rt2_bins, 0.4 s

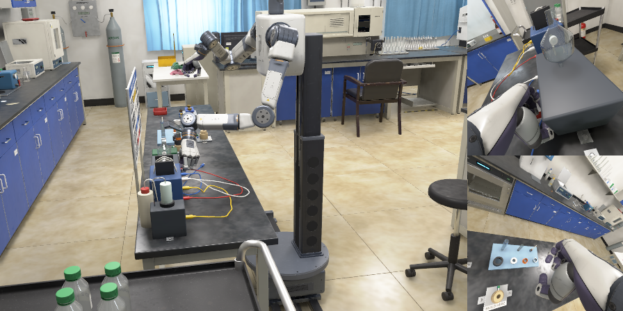R 436 -288 334, 0 0 -100, 84 -55 0, 12, tips 17 28 107, 18 66 108, 6 44 74, -10 40 66, -21 39 60. L 542 332 41, 29 5 -95, 18 -98 0, 10, tips 16 -29 106, 18 -65 107, 6 -44 71, -10 -40 61, -22 -40 55. Base. Camera 584 2206 725, -13 -94 -32, -99 15 -3

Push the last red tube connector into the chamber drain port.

0 128 128 128 128 128 128 222 128 128 128 128 128 128 128 128 128 128 128 128 128 128 128 112 127 127 129 117 131 231 129 127 128 128 128 128 128 128 129 128 128 130 129 129 130 128 128 128
